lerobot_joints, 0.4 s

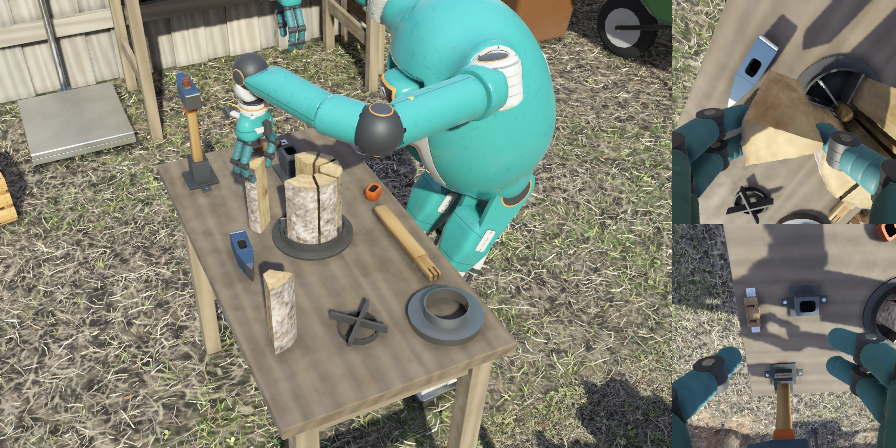R joints 101 93 -46 131 121 -103 -21, 326 -260 1076, 0 1 -100, 0 100 1, 63, tips 0 -40 146, 12 39 146, -12 39 146. L joints 106 45 -69 87 -86 93 -87, 528 64 953, 0 -3 -100, -88 -47 1, 42, tips 0 29 145, 12 -31 146, -12 -30 146. Torso joints 432. Base. Camera 904 1344 1879, -31 -71 -63, -91 40 -1
{"right_j1.pos": 101.2, "right_j2.pos": 93.4, "right_j3.pos": -46.1, "right_j4.pos": 131.3, "right_j5.pos": 121.2, "right_j6.pos": -102.5, "right_j7.pos": -21.4, "right_grip.pos": 50, "right_thumb_x.pos": 0.0, "right_thumb_y.pos": -40.2, "right_thumb_z.pos": 145.6, "right_index_x.pos": 11.5, "right_index_y.pos": 39.4, "right_index_z.pos": 146.4, "right_middle_x.pos": -11.5, "right_middle_y.pos": 39.4, "right_middle_z.pos": 146.4, "left_j1.pos": 105.6, "left_j2.pos": 44.8, "left_j3.pos": -68.9, "left_j4.pos": 87.0, "left_j5.pos": -86.5, "left_j6.pos": 93.2, "left_j7.pos": -86.7, "left_grip.pos": 33, "left_thumb_x.pos": 0.0, "left_thumb_y.pos": 29.1, "left_thumb_z.pos": 144.6, "left_index_x.pos": 11.5, "left_index_y.pos": -30.6, "left_index_z.pos": 146.5, "left_middle_x.pos": -11.5, "left_middle_y.pos": -29.8, "left_middle_z.pos": 146.3, "t1.pos": 432.2, "forward.pos": 0.0, "left.pos": 0.0, "turn_left.pos": 0.0}

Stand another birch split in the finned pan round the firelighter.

{"right_j1.pos": 101.1, "right_j2.pos": 93.5, "right_j3.pos": -46.1, "right_j4.pos": 131.3, "right_j5.pos": 121.2, "right_j6.pos": -102.4, "right_j7.pos": -21.6, "right_grip.pos": 50, "right_thumb_x.pos": 0.0, "right_thumb_y.pos": -41.0, "right_thumb_z.pos": 145.5, "right_index_x.pos": 11.5, "right_index_y.pos": 39.8, "right_index_z.pos": 146.5, "right_middle_x.pos": -11.5, "right_middle_y.pos": 39.8, "right_middle_z.pos": 146.5, "left_j1.pos": 105.0, "left_j2.pos": 45.2, "left_j3.pos": -67.8, "left_j4.pos": 94.8, "left_j5.pos": -86.8, "left_j6.pos": 93.3, "left_j7.pos": -110.7, "left_grip.pos": 22, "left_thumb_x.pos": 0.0, "left_thumb_y.pos": -4.9, "left_thumb_z.pos": 129.4, "left_index_x.pos": 11.5, "left_index_y.pos": -0.6, "left_index_z.pos": 136.5, "left_middle_x.pos": -11.5, "left_middle_y.pos": -0.8, "left_middle_z.pos": 136.4, "t1.pos": 432.2, "forward.pos": 0.0, "left.pos": -0.1, "turn_left.pos": 0.0}
